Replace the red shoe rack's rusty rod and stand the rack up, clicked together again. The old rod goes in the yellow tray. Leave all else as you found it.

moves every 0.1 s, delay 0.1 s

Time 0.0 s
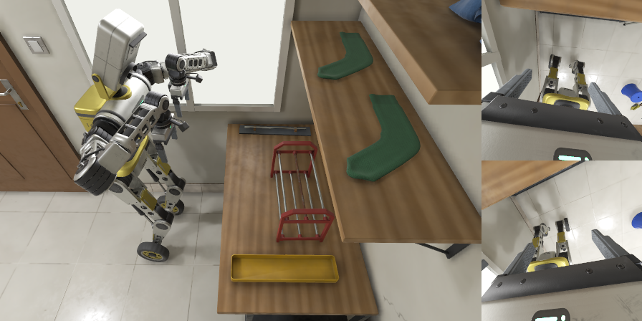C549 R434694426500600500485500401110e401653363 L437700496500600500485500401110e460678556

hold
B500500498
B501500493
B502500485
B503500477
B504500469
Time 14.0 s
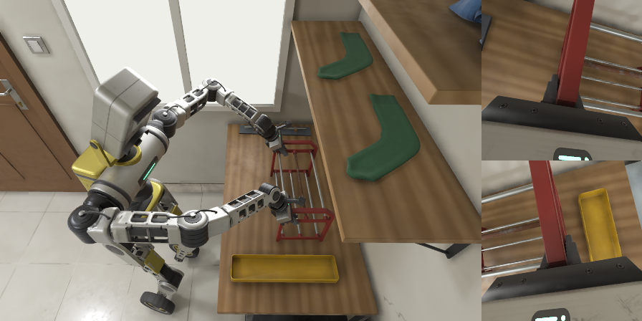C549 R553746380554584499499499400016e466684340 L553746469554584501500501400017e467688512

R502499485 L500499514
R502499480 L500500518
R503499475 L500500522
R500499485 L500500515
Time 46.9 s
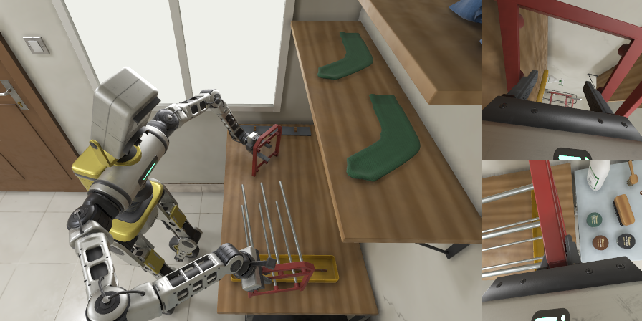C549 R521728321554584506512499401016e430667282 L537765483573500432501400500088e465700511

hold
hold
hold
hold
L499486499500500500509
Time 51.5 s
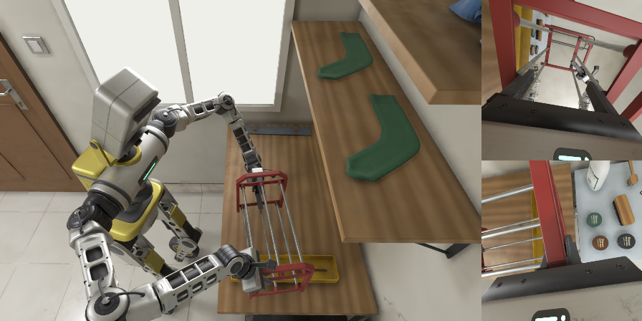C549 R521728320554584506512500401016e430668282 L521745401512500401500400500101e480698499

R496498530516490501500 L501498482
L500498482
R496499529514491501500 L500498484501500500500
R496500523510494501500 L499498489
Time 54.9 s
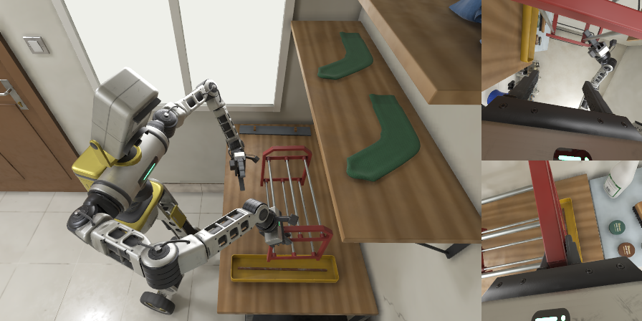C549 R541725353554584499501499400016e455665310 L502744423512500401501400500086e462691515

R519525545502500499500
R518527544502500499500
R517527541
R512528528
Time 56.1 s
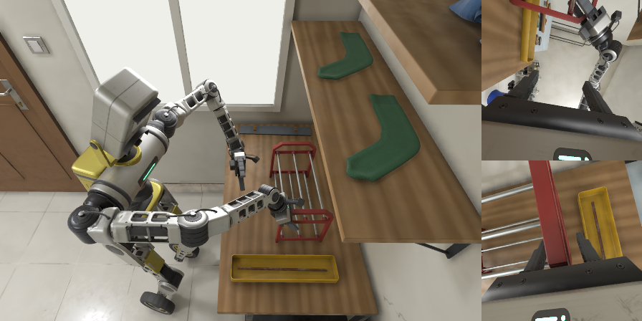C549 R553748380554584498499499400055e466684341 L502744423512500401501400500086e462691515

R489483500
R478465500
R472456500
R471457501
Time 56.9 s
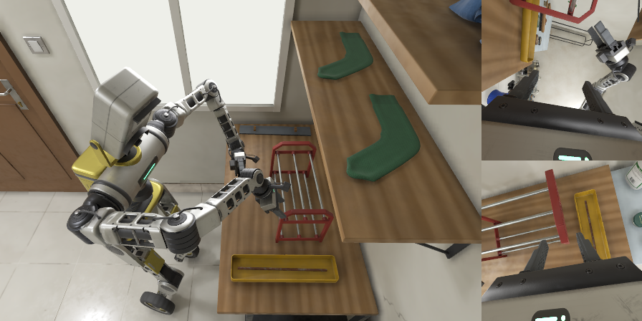C549 R537723381554584499499499400055e461663327 L502744423512500401501400500086e462692515

hold
hold
hold
hold
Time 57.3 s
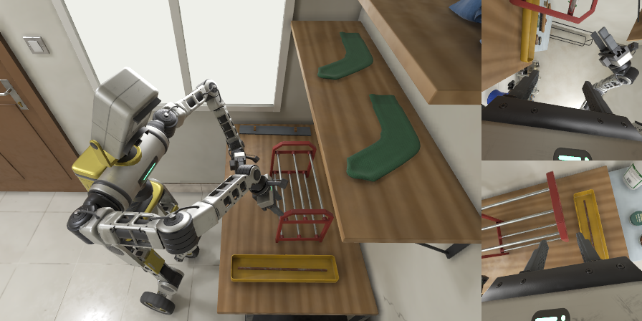C549 R535721381554584499499499400055e461662326 L502744423512500401501400500086e462692515

hold
hold
hold
hold
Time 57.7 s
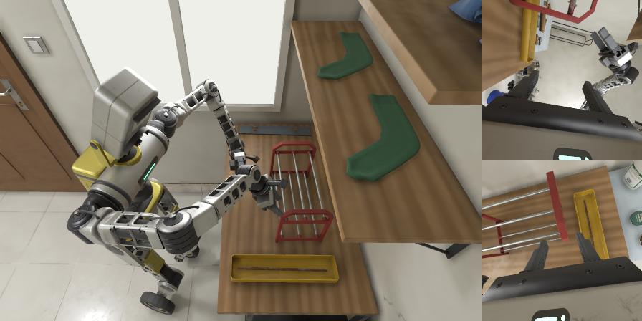C549 R535721381554584499499499400055e461662326 L502744423512500401501400500086e462692515

hold
hold
hold
hold
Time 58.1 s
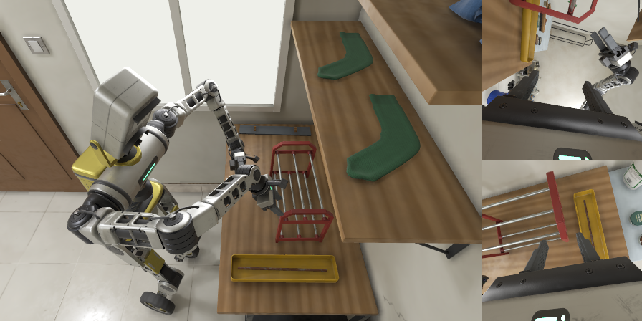C549 R535721381554584499499499400055e461662326 L502744423512500401501400500086e462692515

done
